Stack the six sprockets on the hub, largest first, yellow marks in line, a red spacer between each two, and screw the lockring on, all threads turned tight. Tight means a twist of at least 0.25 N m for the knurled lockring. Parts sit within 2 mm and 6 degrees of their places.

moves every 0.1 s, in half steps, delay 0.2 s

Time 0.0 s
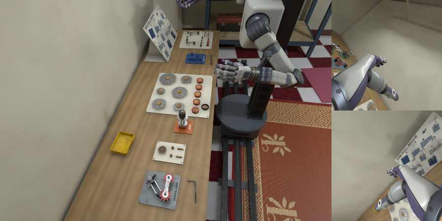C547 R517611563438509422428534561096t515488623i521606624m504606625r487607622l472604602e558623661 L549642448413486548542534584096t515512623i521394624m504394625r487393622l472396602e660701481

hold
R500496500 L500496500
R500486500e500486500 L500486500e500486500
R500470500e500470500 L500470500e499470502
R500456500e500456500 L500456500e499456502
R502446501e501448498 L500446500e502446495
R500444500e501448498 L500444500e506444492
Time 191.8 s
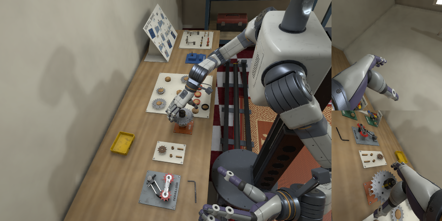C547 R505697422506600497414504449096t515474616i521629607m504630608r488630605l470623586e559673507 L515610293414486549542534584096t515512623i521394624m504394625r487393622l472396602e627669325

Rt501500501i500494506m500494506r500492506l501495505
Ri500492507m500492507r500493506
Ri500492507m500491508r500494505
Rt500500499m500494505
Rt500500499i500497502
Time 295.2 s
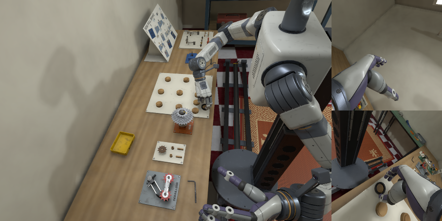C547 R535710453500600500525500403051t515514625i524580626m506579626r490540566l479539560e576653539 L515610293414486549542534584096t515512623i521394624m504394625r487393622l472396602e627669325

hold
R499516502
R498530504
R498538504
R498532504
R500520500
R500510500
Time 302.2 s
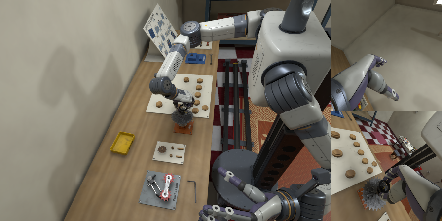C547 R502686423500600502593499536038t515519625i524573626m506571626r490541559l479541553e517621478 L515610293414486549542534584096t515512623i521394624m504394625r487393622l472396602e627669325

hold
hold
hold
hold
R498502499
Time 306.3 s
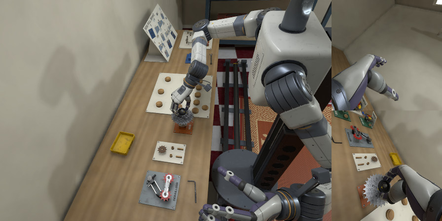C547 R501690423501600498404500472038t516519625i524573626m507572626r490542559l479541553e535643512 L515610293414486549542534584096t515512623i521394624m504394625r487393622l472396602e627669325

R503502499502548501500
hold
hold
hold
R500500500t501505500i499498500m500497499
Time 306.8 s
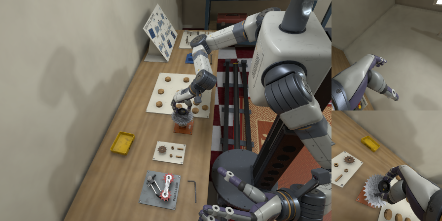C547 R501690423499600499403499524038t515518624i524572625m507572626r490542559l479541553e532649501 L515610293414486549542534584096t515512623i521394624m504394625r487393622l472396602e627669325

Rt500501500i500499500m500499500
R500500500502498501500t500498500i500501500m500501500
R501498498503490503500t500497500i500503500m500504500
R501498498503452503500t500495500i500506500m500507500e505472542
R500500500501412503500t500497500i500506500m500507500r500499503l500499502
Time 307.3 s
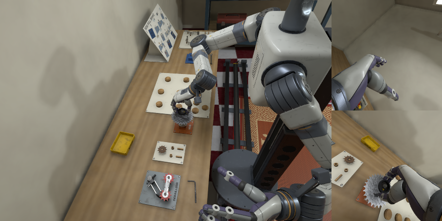C547 R501690423499600500403499522041t515517625i524573626m507573626r490542559l479541553e532649501 L515610293414486549542534584096t515512623i521394624m504394625r487393622l472396602e627669325

R500500504500386500500i500503500m500504500r500499505l500498503e527432605
R501500503498380499500l500498503
R499498502498386499500t500501500r500499503l501499503
R500498500498396499500r500500502l500500502e501412542
R498498499498408499500l500500502
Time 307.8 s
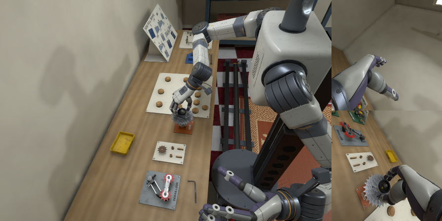C547 R501690423498600500411498454051t515514625i524579626m507580626r491541563l479539556e536637517 L515609293414486549542534584096t515512623i521394624m504394625r487393622l472396602e627669325

R497496501498422499500
R497498501498430499500l500500501
R497498501497432501500r499500501
R496500498498430499500
R498498499498426499500e491544476
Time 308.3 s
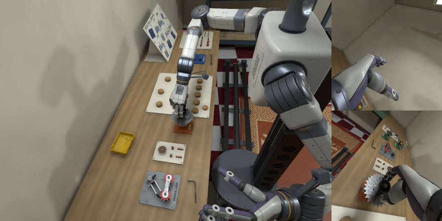C547 R501690423499600499473499404050t515514625i524579626m507580626r490540565l478539559e533618521 L515610293414486549542534584096t515512623i521394624m504394625r487393622l472396602e627669325

R501498498498422499500
R502500501498408499500
R500500500500392500500
R499500497500382500500e453510404
R499500497500380500500
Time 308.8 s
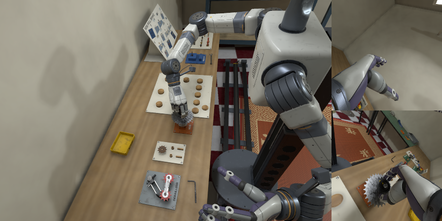C547 R501690423501600498533498406050t515515625i524579626m507580626r490540566l478539559e530627514 L515610293414486549542534584096t515512623i521394624m504394625r487393622l472396602e627669325

R499500497502380501500e458490389
R500500500502380501500t500504500i500496500m500496500e464482390
R500500500502378501500t500501500i500498500m500497500
R499500502502382501500t500506499i500497499m500496499r500500499l501500499
R497500501502416501500t500505500i500494500m500494500r501500500l501500500e495504443
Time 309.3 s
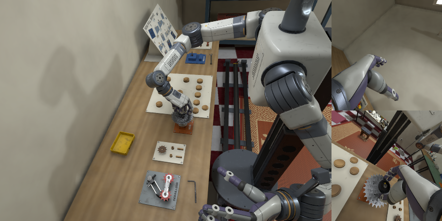C547 R501690423503600499599497489046t515516625i524577626m507578626r490540566l478539559e518626484 L515610293414486549542534584096t515512623i521394624m504394625r487393622l472396602e627669325

hold
R499502502t499498500i500495500m500495500
R499502502503504503500t500504499i499499499m500499499
R497502501501538503500t500510498i499497499m500497498r499500497l500501498e501498522
R497502501501582503500t501515497i499496499m500496498l500500497
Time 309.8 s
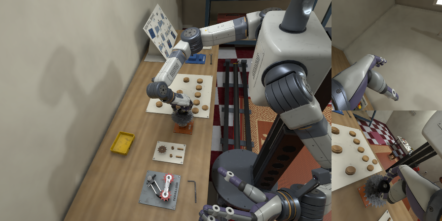C547 R501689423503600500593497536040t515518625i524572626m506572626r491540566l479539559e518627477 L515609293414486549542534584096t515512623i521394624m504394625r487393622l472396602e627669325

R499502502500612500500m500495499r500500497l501500497e517516584
R501500503498620499500t502511498i499494499m499494498r500500497l501501498
R499500502498620499500r500500497l501501498
R499500502500620500500r500500497l500500498
R500500500500620500500m500494499r500500497l500500498
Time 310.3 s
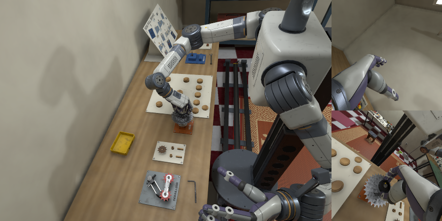C547 R501690423502600500595498470037t515521624i524573625m506573625r490540562l479539556e521629491 L515610293414486549542534584096t515512623i521394624m504394625r487393622l472396602e627669325

R500500500499620502500e553502601
R499500502499608502500r500501497l500501498
R499500502499596502500e535476564
R500502500499586502500
R500502500499582502500r499501499l500501499e516468533
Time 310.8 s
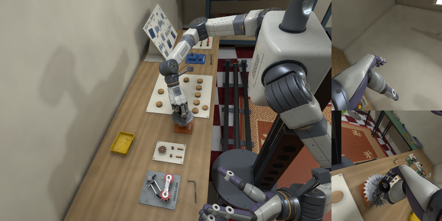C547 R501690423501600498517498401037t516521624i524573625m506573625r490541558l479540552e534630518 L515609293414486549542534584096t515512623i521394624m504394625r487393622l472396602e627669325

R500500500498578499500
R500500500498576499500
R500502500500582500500t500511498r500502499
R500502500500590500500
R498500499500600500500
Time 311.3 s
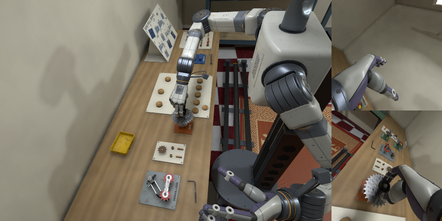C547 R501690423499600498450497413037t515521624i524573625m506573625r490542556l478542551e538630523 L515610293414486549542534584096t515512623i521394624m504394625r487393622l472396602e627669325

R498500499500610500500e486570439
R498500499502616501500
R498500499502620501500e471564395
R497500501502606501500
R497500501502564501500
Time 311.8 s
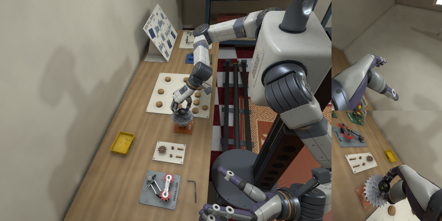C547 R501690423498600499401498486037t515521624i524573625m506573625r490543556l478542551e535647508 L515610293414486549542534584096t515512623i521394624m504394625r487393622l472396602e627668325

hold
R499500502
hold
Rt502510498i499496499m500496498
Rt501504500i500498500m500498500
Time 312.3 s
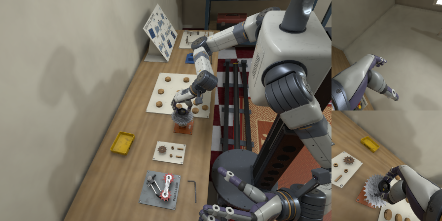C547 R501690423497600500403497524037t515520624i524572625m506572625r490543556l478542551e533652499 L515610293414486549542534584096t515512623i521394624m504394625r487393622l472396602e627669325

Rt500499500i500501500m500501500
R499500502500498500500t500497500i500503500m500503500
R499502502500496500500t500496500i500505500m500505500
R500502500500462500500t500496500i500505500m500505500r500498504l500499503e502476538
R500502500501418498500m500504500r500499503
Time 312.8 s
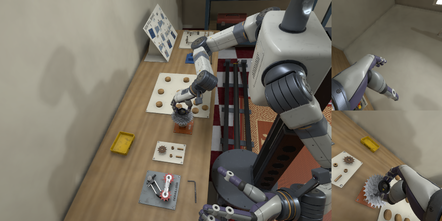C547 R501690423497600501403497523043t515517624i524575625m506575625r490543556l478542551e533651500 L515610293414486549542534584096t515512623i521394624m504394625r487393622l472396602e627669325

R499500502501388498500t500499500r500498506l501498506
R501498503498380499500i500501500r500499504e527430596
R502498501498386499500r500500504l500500503
R501498498498394499500r500500502l500500502e503412552
R501498498498406499500r500500502
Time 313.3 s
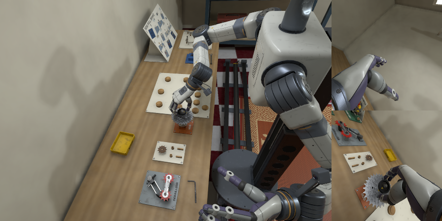C547 R501690423498600500414498449050t515514624i524579625m506579625r490541562l479539557e537637520 L515609293414486549542534584096t515512623i521394624m504394625r487393622l472396602e627669325

R498498499497416501500e483420508
R497498501497424501500r500500502l501500501
R497498501498428499500r500499501
R498498499498426499500r500499501e489514482
R499500497498424499500e495560476
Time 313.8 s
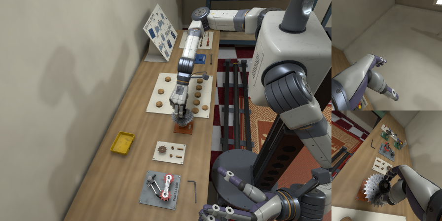C547 R501690423499600499472498404050t515514624i524579625m506580625r490541565l479539559e534620521 L515610293414486549542534584096t515512623i521394624m504394625r487393622l472396602e627669325

R501500498498418499500
R500500500500406500500
R498500499500392500500
R501500498500382500500
R501500498500378500500e450492392
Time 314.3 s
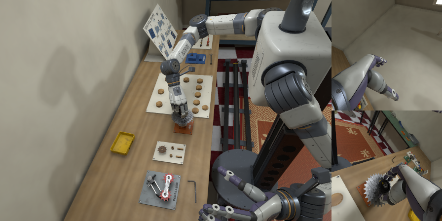C547 R501690423501600498543498410050t515514624i524579625m506580625r490540566l479539560e529631510 L515609293414486549542534584096t515512623i521394624m504394625r487393622l472396602e627669325

R499500497502378501500e454476387
R498500499502380501500t500505500i500495500m500495500e461466388
R500500500502382501500t500502500i500498500m500498500
R500500500502384501500t501506500i500497500m500498500r500500499l500500499e479470410
R500500500502420501500t500504500i500495500m500495500r500500501l500499500
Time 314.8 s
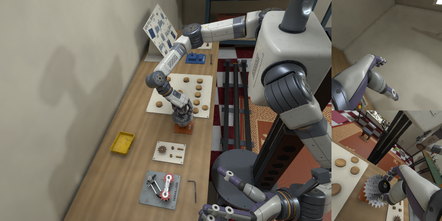C547 R501690423503600499600497491045t515516624i524577625m506577625r490540566l479539560e519627484 L515610293414486549542534584096t515512623i521394624m504394625r487393622l472396602e627668325

R497500501t500504500r500500501
Rt500498500i500495500m500495500
R499502502501506503500t500502500i500499500m500499500l500501500
R499502502501542503500t500508499i500497499m500498499r500500498l500501499
R497502501502586501500t501514498i499495499m500496499r500500497l501500497
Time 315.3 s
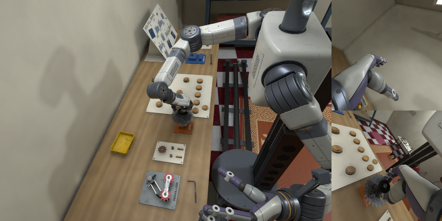C547 R501690423503600500593497536040t515517625i524573626m506573626r490540567l479538560e517624477 L515610293414486549542534584096t515512623i521394624m504394625r487393622l472396602e627669325

R497500503500614500500t502514497i499494499m500495498r500500497l501500497e518518587
R498500504498618499500t502513498i499492499m500493498r500500497
R501500503498622499500r500500497l501500497
R502500501500620500500m500492498r500500497e544510612
R499500502499620502500t503512498r500500497l500500498
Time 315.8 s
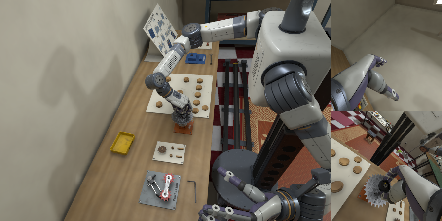C547 R501690423502600499591498458037t514521624i524573626m506573625r490540563l479539556e522629497 L515610293414486549542534584096t515512623i521394624m504394625r487393622l472396602e627669325

R499500502499618502500r500500497l500500498e548486598
R499500502497606501500
R499500502497588501500r500501498l500501498e524458553
R499500502499578502500
R499500502499572502500e507446523
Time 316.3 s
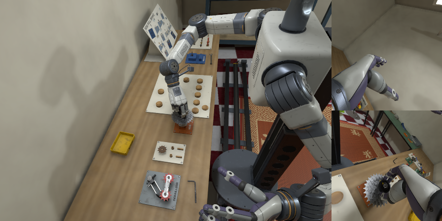C547 R501690423501600498516498401037t515520624i524573626m506573625r491540558l479539553e532625518 L515610293414486549542534584096t515512623i521394624m504394625r487393622l472396602e627669325

R502500501500568500500r499501499l500501499
R502500501500564500500
R502502501500564500500
R502502501500576500500r500502499l500501500
R500500500500590500500e506568487
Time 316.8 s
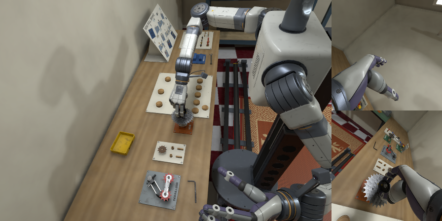C547 R501690423499600498458498409037t515520624i524573626m506572625r490541557l478541551e534620522 L515610293414486549542534584096t515512623i521394624m504394625r487393622l472396602e627669325

R500500500500602500500
R498500499500612500500
R498500499500618500500e472572415
R498500499502622501500t503513497i498492498m500494498
R500500500504598502500
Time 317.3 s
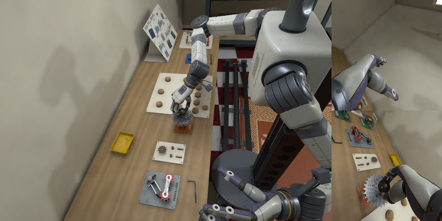C547 R501690423498600498405498470037t515520624i524572626m506572625r490543556l478542551e533638512 L515610293414486549542534584096t515512623i521394624m504394625r487393622l472396602e627669325

R501500498504554502500e484524447
hold
hold
hold
Rt502511498i499495499m500496499
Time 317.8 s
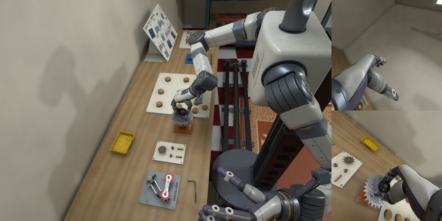C547 R501690423497600500403497524037t515519624i524572625m506572625r490543556l478542551e529644500 L515610293414486549542534584096t515512623i521394624m504394625r487393622l472396602e627669325

R500500500500498500500t501504500i500498500m500499500
Rt500499500i500501500m500501500
R500500500500492500500t500497500i500503500m500503500
R500500500500454500500t500495500i500505500m500505500
R500500500500410500500t500495500i500506500m500506500r500499502l501498502
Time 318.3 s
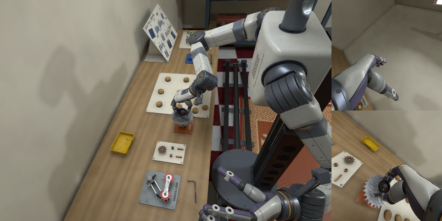C547 R501690423497600500403497522040t515518624i524573625m506573625r490543556l478542551e529644501 L515610293414486549542534584096t515512623i521394624m504394625r487393622l472396602e627669325

R501500503500386500500t500498500i500504500r500498506l500499503e529434601
R501500503500382500500r500499504l500498506
R501500503498384499500l500500504
R501500498498390499500r500500502l500500502e502404538
R498498499498408499500l501500502
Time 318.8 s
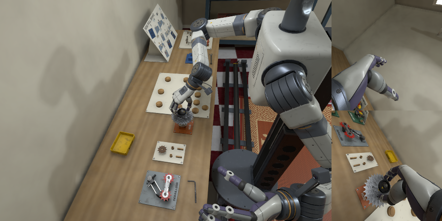C547 R501690423498600500416498445050t515514624i524579625m506579625r490541561l478540556e535629520 L515609294414486549542534584096t515512623i521394624m504394625r487393622l472396602e627669325

R498496499498426499500m501500500r500500502
R497498501498438499500r500500502
R497498501498442499500r500500502l500500501
R497500501500438500500r500500502e497534492
R499500497500430500500e503582493
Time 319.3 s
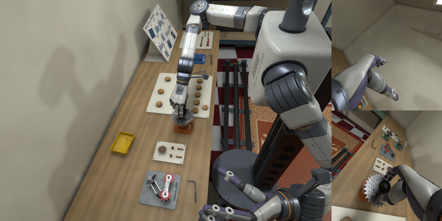C547 R501690423499600498472498404050t515514624i524579625m507580625r490541564l479540558e531611519 L515610293414486549542534584096t515512623i521394624m504394625r487393622l472396602e627669325

R500500500498424499500r500499501l501499501e504602482
R500498500498412499500r500499501e490582458
R502502501500398500500
R501500498500384500500
R499500497500378500500e449498394
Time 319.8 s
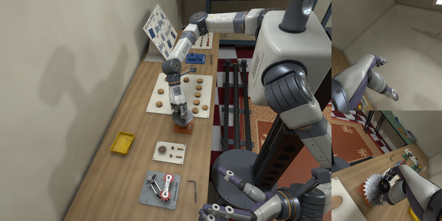C547 R501690423501600498536497407050t515514624i524579625m507580625r490540566l479539560e529630512 L515609293414486549542534584096t515512623i521394624m504394625r487393622l472396602e627669325

R499500497500378500500
R498500499502380501500e457468386
R500500500504380502500t500511500i500489500m500489500
R499500502503380503500t500504500i500498500m500498500
R500500500502404501500t500503500i500497500m500497500e491500432
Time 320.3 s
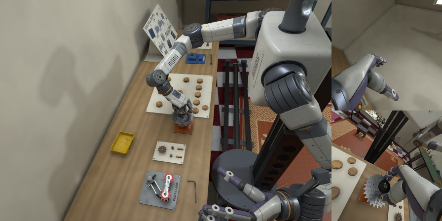C547 R501690423503600498599497483049t515514624i524579625m507579625r490540566l479539560e519626485 L515610293414486549542534584096t515512623i521394624m504394625r487393622l472396602e627668325

R497500501504450502500t499502500i500498500m500498500
Rt500508499i500494499m499495499r500500499l500501498
Rt501512498i499493499m499494499r500500497l500500497
R499500502502526501500t501513497i499492498m500494498l501500497
R499500502500570500500t502513497m500493498r500500497l501500497e507506547
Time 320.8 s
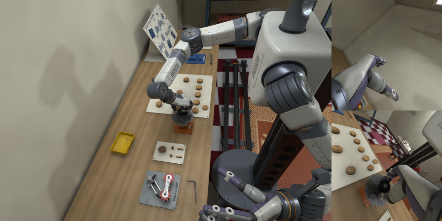C547 R501690423503600501593497536038t515519625i524573625m506573625r490540565l479539559e518626477 L515610293414486549542534584096t515512623i521394624m504394625r487393622l472396602e627669325

R499500502500606500500i499492499r500500497
R499500502499618502500t502513498r500500497l500500498
R499500502499622502500r500500497l500500498
R499500502500620500500
R499500502498622499500r500501497l500501498e549512610
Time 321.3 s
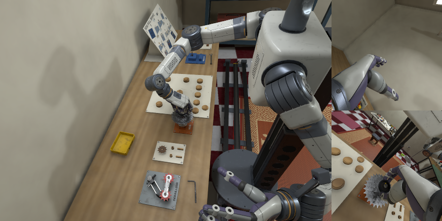C547 R501690423502600500597498476037t515520624i524573626m506573625r490540561l479539555e520629489 L515610293414486549542534584096t515512623i521394624m504394625r487393622l472396602e627669325

R499500502497622501500
R499500502499614502500
R499500502499600502500r499501499l500501499e539480570
R499500502499592502500
R499500502499584502500e518464539
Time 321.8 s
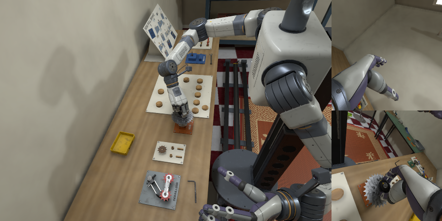C547 R501690423501600498522498402037t515520624i524573626m506573625r490541557l479540552e533631517 L515609293414486549542534584096t515512623i521394624m504394625r487393622l472396602e627669325

R499500502500578500500r500501499l500501499
R500500500500576500500
R502502501500580500500
R502502501499588502500
R500500500499596502500
